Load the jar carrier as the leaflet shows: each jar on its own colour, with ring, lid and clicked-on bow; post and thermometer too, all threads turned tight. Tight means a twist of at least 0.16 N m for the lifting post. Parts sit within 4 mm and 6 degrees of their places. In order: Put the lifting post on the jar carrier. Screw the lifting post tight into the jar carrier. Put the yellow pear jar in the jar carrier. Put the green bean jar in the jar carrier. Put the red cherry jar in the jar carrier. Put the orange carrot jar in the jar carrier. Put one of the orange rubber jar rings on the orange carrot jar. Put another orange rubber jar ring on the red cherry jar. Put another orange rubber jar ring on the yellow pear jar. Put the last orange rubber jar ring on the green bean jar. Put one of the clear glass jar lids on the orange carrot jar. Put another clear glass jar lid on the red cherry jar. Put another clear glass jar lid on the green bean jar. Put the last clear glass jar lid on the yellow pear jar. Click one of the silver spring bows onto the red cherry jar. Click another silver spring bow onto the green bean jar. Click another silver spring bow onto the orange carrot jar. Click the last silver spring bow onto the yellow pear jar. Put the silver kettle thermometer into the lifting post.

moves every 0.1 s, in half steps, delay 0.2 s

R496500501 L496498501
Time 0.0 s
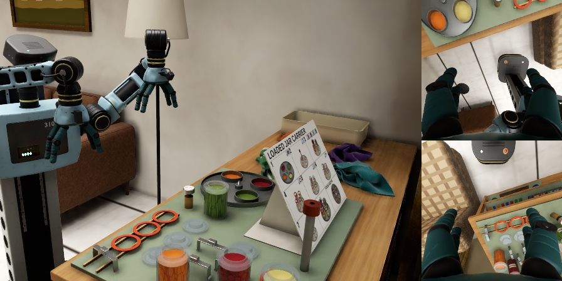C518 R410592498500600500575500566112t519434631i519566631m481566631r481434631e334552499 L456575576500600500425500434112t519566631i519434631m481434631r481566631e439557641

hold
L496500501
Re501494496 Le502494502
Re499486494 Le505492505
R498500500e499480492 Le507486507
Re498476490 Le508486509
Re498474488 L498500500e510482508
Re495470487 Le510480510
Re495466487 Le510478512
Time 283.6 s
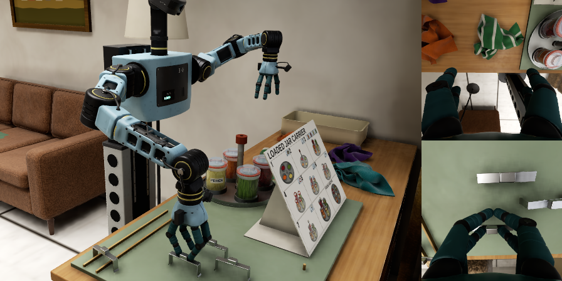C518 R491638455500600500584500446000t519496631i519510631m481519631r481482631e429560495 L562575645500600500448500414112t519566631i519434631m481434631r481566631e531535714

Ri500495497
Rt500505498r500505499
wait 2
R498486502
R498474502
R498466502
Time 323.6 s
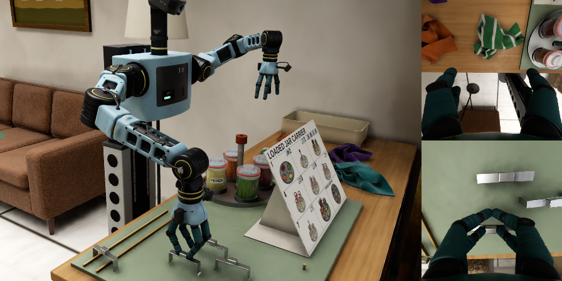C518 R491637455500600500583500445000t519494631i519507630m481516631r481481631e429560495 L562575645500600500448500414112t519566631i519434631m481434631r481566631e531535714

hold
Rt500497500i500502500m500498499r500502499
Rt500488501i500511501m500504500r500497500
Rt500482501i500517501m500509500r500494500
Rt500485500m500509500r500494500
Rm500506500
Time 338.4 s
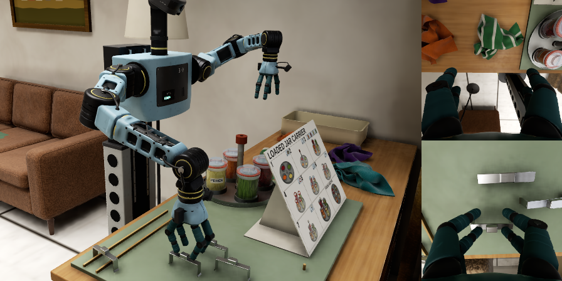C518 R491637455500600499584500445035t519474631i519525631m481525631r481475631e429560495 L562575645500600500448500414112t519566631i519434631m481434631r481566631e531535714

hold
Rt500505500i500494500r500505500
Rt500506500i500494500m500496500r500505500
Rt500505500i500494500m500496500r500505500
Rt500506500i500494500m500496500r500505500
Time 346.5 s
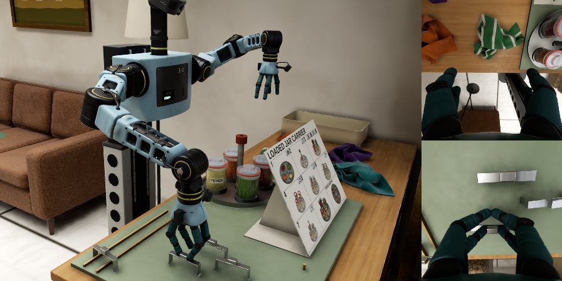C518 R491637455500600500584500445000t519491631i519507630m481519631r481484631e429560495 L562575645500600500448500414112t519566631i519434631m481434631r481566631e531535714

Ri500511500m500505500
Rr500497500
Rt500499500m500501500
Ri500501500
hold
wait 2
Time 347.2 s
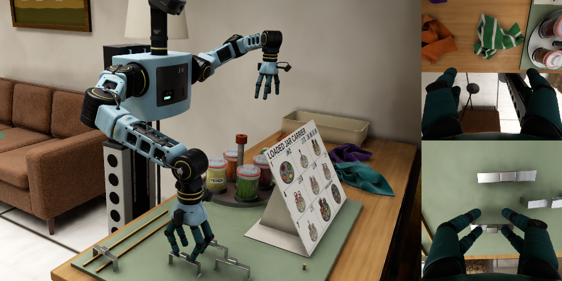C518 R491637455500600500584500445033t519475631i519525631m481525631r481475631e429560495 L562575645500600500448500414112t519566631i519434631m481434631r481566631e531535714

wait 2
R498486500
R498470500
R498454500
R498446502
R498458502
R500472502
hold
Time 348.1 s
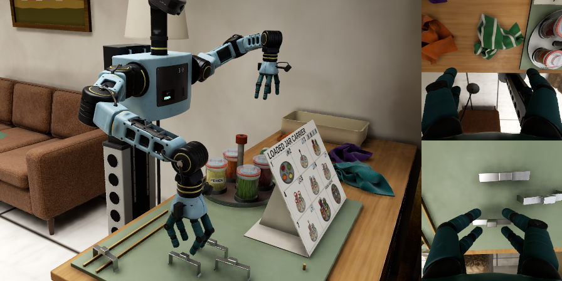C518 R491632455500600500584500445033t519475631i519525631m481525631r481475631e428558495 L562575645500600500448500414112t519566631i519434631m481434631r481566631e531535714

hold
hold
hold
hold
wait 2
R498510502
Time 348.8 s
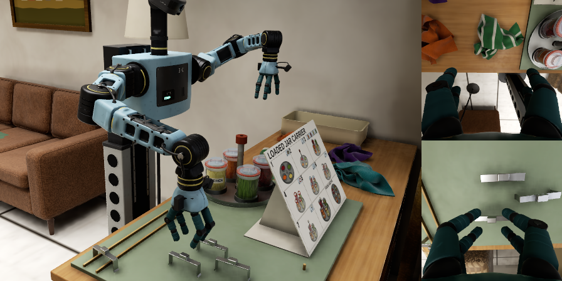C518 R491628455500600500584500445033t519475631i519525631m481525631r481475631e428557495 L562575645500600500448500414112t519566631i519434631m481434631r481566631e531535714

R496522503
R496538503500502502500
R496544503
R498540502
R498532502
R498518500
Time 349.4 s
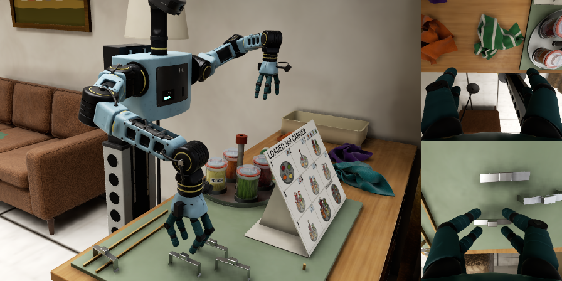C518 R491633455499600500583501445033t519475631i519525631m481525631r481475631e429559495 L562575645500600500448500414112t519566631i519434631m481434631r481566631e531535714

hold
hold
Rt500505500i500495500m500494500r500505500
hold
Rt500505500i500495500m500494500r500505500
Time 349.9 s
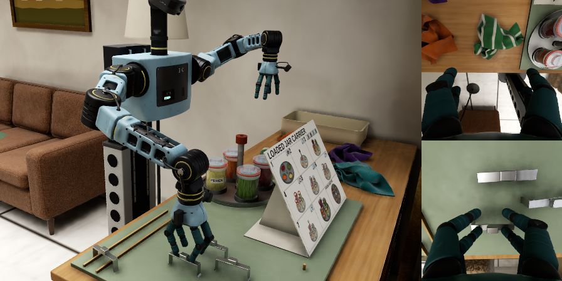C518 R491638455499600500583501445033t519475631i519525631m481525631r481475631e430561495 L562575645500600500448500414112t519566631i519434631m481434631r481566631e531535714

Rt500505500i500495500m500494500r500505500
Rt500505500i500495500m500494500r500505500
Rt500505500i500495500m500494500r500505500
Rt500505500i500495500m500499499r500499500
R498500502t500505500i500495500r500499500
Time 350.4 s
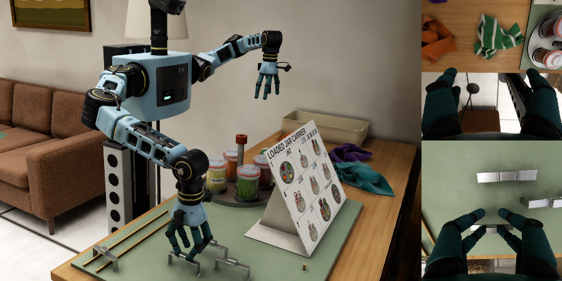C518 R491638455499600500583501445019t519483631i519518631m481518632r481481631e430561495 L562575645500600500448500414112t519566631i519434631m481434631r481566631e531535714

Rt500505500i500495500
Rt500505500i500495500r500501500
Rt500505500i500495500
Rt500505500i500495500m500500501
Rt500504500i500495500m500500501
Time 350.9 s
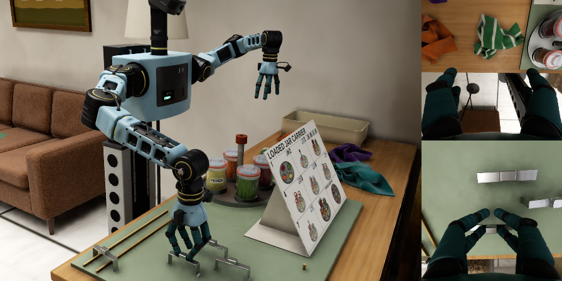C518 R491638455499600500583501445004t519490631i519511631m481517631r481480631e430561495 L562575645500600500448500414112t519566631i519434631m481434631r481566631e531535714

Rt500503498i500495497m500494498r500507497
Rt500511493i500481489m500480491r500522491
Rt500506496i500489494m500487495r500514495
Rt500501500i500498499m500496499r500504499
Rt500500499i500499499r500504499
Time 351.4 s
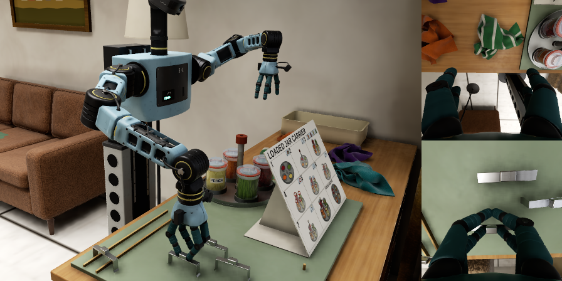C518 R491638455499600500583501445000t519495630i519506630m481516631r481483631e430561495 L562575645500600500448500414112t519566631i519434631m481434631r481566631e531535714

Rt500500499
hold
Rt500501500
hold
Rt500502500
Ri500497499
R498492502e502492500
R498478502e502488498
R498468500e498484498
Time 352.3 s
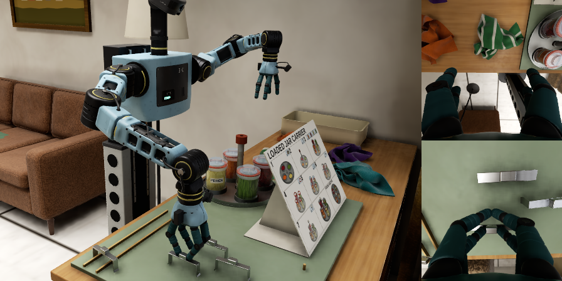C518 R491638455499600500583501445000t519493630i519507630m481517631r481482631e430561495 L562575645500600500448500414112t519566631i519434631m481434631r481566631e531535714

R498466500500500498500
R498478500
R500496502
R500508502
hold
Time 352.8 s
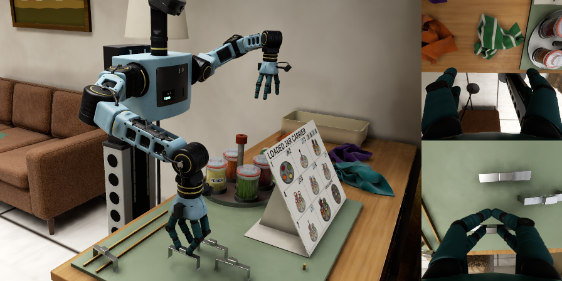C518 R491633455500600500583500445000t519493630i519507630m481517631r481482631e428558495 L562575645500600500448500414112t519566631i519434631m481434631r481566631e531535714

hold
hold
hold
hold
hold
hold
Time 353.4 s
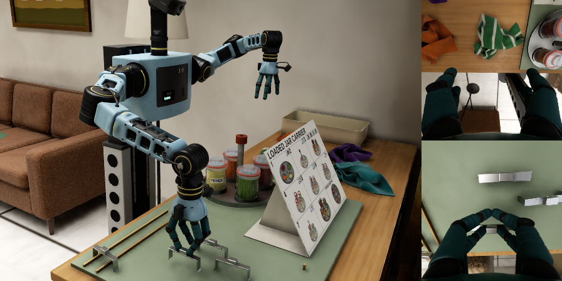C518 R491634455500600500583500445000t519493630i519507630m481517631r481482631e429559495 L562575645500600500448500414112t519566631i519434631m481434631r481566631e531535714

hold
R498506500
R498512500
R498516500
R498514500
R498510500
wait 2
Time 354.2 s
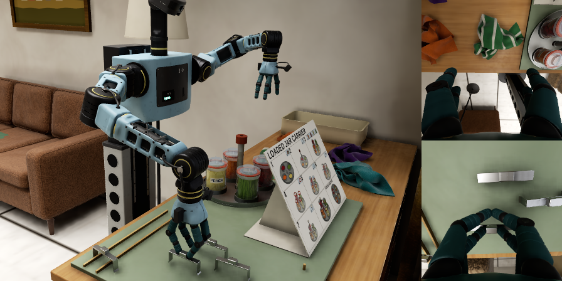C518 R491637455500600500583500445000t519493630i519507630m481517631r481482631e430560495 L562575645500600500448500414112t519566631i519434631m481434631r481566631e531535714

hold
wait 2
Ri500498499m500496498
Rt500495500i500505500m500500499r500501499
Rt500486501i500514501m500505500r500495500
Rt500482501i500517501m500508500r500493500
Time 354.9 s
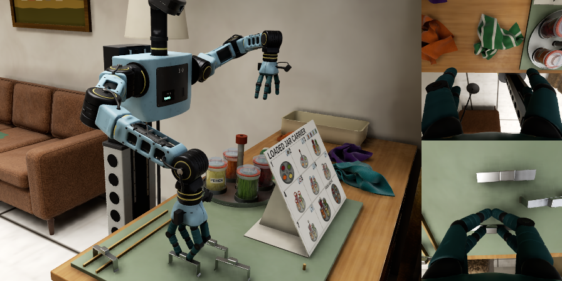C518 R491637454500600500583500445000t519493630i519507630m481517631r481482631e430560495 L562575645500600500448500414112t519566631i519434631m481434631r481566631e531535714

Rr500493500
Ri500508500r500496500
hold
hold
hold
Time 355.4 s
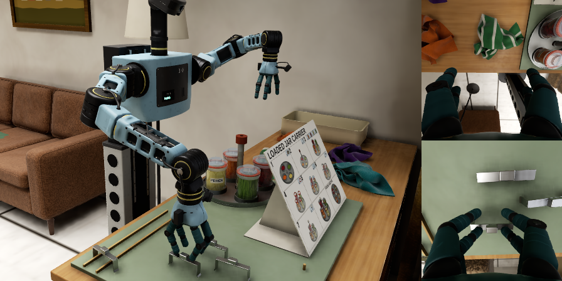C518 R491637454500600500583500445033t519475631i519524631m481525631r481475631e430560495 L562575645500600500448500414112t519566631i519434631m481434631r481566631e531535714

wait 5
R498484502
R498468502
R498452502
R498446502
R500458502
R500474502
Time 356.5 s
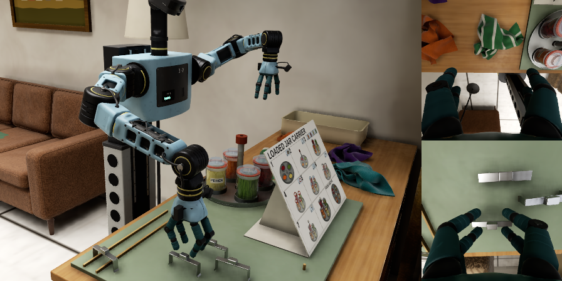C518 R491634455500600500583500445034t519475631i519525631m481525631r481475631e429559495 L562575645500600500448500414112t519566631i519434631m481434631r481566631e531535714

hold
hold
R498498502
R498498502498500500500
hold
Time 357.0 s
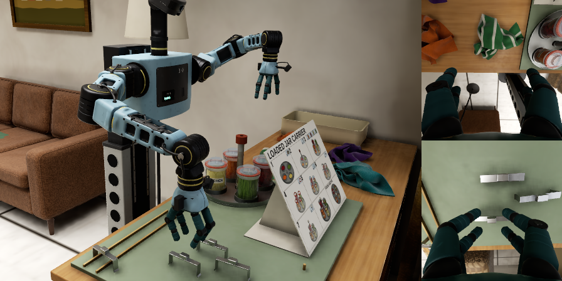C518 R491628455500600500583500445034t519475631i519525631m481525631r481475631e428557495 L562575645500600500448500414112t519566631i519434631m481434631r481566631e531535714

hold
hold
R498510500
R498524500502500500500
R498538500
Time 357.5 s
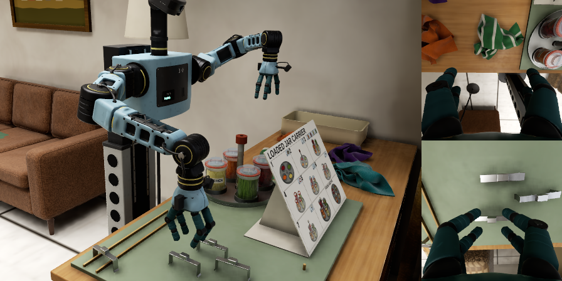C518 R491628455500600499583500445034t519475631i519525631m481525631r481475631e427557495 L562575645500600500448500414112t519566631i519434631m481434631r481566631e531535714

R498544500
R498540500
R498532500
R498520500
hold
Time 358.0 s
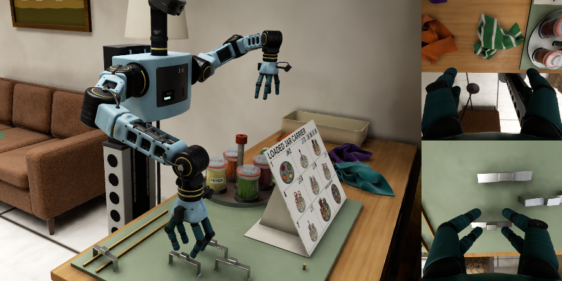C518 R491636455500600501583500445034t519475631i519525631m481525631r481475631e429560495 L562575645500600500448500414112t519566631i519434631m481434631r481566631e531535714

hold
Rt500506500i500495500m500495500r500505500
R498498502
Rt500506500i500495500
Rt500506500i500495500m500495500r500505500
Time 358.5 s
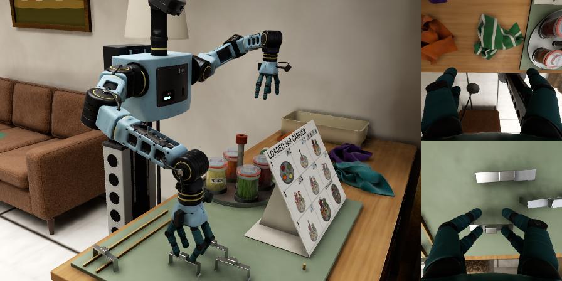C518 R491638454500600500583500445029t519478631i519523631m481524631r481477631e430561495 L562575645500600500448500414112t519566631i519434631m481434631r481566631e531535714

Rt500506500i500495500m500495500r500505500
Rt500506500i500495500m500495500r500505500
Rt500506500i500495500m500495500r500505500
Rt500506500i500495500m500501500r500499500
Rt500506500i500495500m500501500r500499500
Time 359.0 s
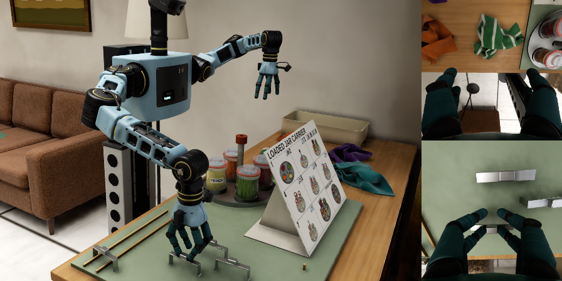C518 R491638454500600500583500445013t519487631i519516631m481518631r481482631e430561495 L562575645500600500448500414112t519566631i519434631m481434631r481566631e531535714

Rt500506500i500495500
Ri500495500
Ri500495500
Ri500495500
Rt500504498i500495498m500494498r500506498
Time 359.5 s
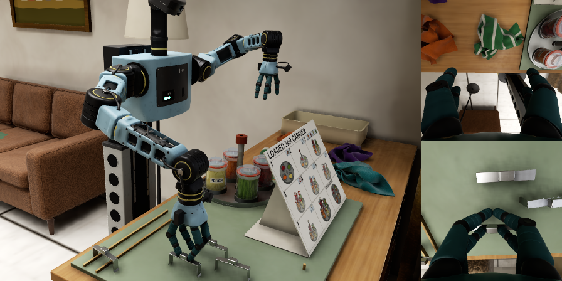C518 R491638454500600500583500445000t519495631i519510631m481519631r481482631e430561495 L562575645500600500448500414112t519566631i519434631m481434631r481566631e531535714

Rt500513493i500482490m500480492r500520492
Rt500509496i500490495m500488496r500513496
Rt500503499i500497498m500496499r500505499
Rm500496499
Ri500497498
Rt500502498r500505498
hold
R498492502
R498480502t500502499
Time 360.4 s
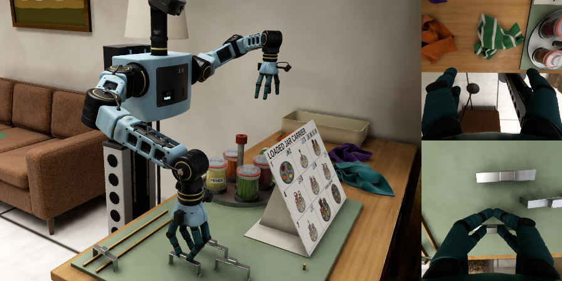C518 R491638454500600500583500445000t519496631i519509631m481518631r481483631e430561495 L562575645500600500448500414112t519566631i519434631m481434631r481566631e531535714

R498470502
R498466502
hold
R498496502
R498508502
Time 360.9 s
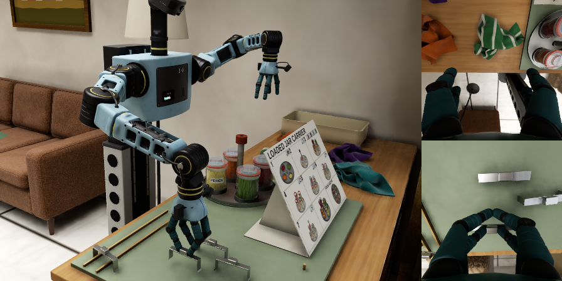C518 R491634455500600500583500445000t519495630i519508630m481518631r481483631e429559495 L562575645500600500448500414112t519566631i519434631m481434631r481566631e531535714

hold
hold
hold
hold
hold
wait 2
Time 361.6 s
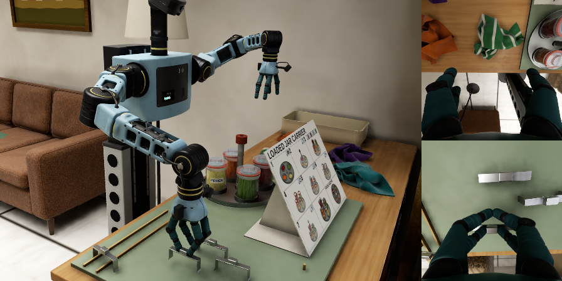C518 R491634455500600500583500445000t519495630i519508630m481518631r481483631e429560495 L562575645500600500448500414112t519566631i519434631m481434631r481566631e531535714

R498504502e504494501
R498510502
R498514500i500497498
R498516500
hold
Ri500497499
hold
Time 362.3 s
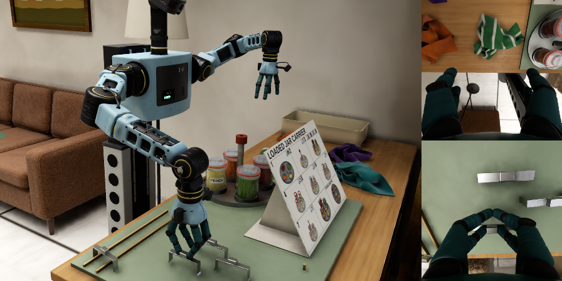C518 R491637455500600500583500445000t519495630i519508630m481518631r481483631e430559495 L562575645500600500448500414112t519566631i519434631m481434631r481566631e531534714

hold
Rt500499500i500499500m500496499r500504499
Rt500491501i500506501m500501500r500499500
Rt500482501i500515501m500506500r500494500
Rt500481501i500517501m500507500r500492500
Rt500487500m500506500
Ri500506500
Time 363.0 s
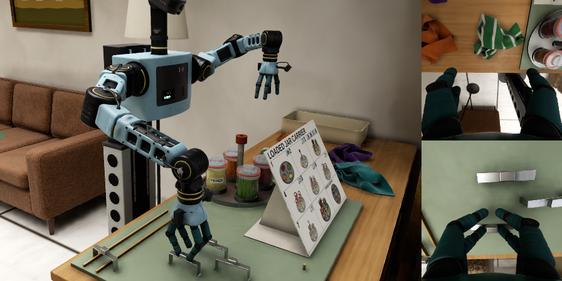C518 R491637455500600500583500445017t519483631i519517631m481521631r481480631e430560495 L562575645500600500448500414112t519566631i519434631m481434631r481566631e531534714

hold
hold
Rt500501500i500499500
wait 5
R498486502
R498470502
R498452502
